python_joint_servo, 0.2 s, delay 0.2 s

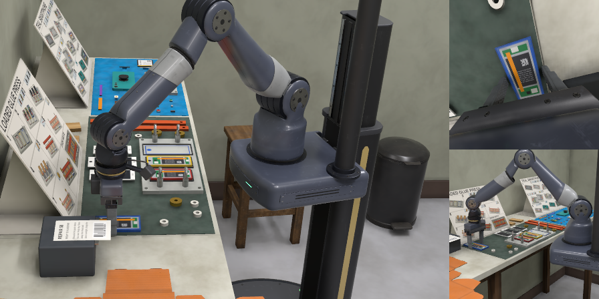R joints -20 53 72 0 55 33, 558 179 15, -1 0 -100, 24 97 0, 71. Torso joints 513. Base. Camera 894 1560 900, -36 -82 -44, -93 37 7
arm.servo_j([-0.343, 0.930, 1.258, 0.003, 0.963, 0.584])
arm.gripper.move(0.071)
torso.move(0.513)
base.move(0.000, 0.000, 0.000)

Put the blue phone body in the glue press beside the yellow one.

arm.servo_j([-0.343, 0.932, 1.254, 0.002, 0.966, 0.583])
arm.gripper.move(0.050)
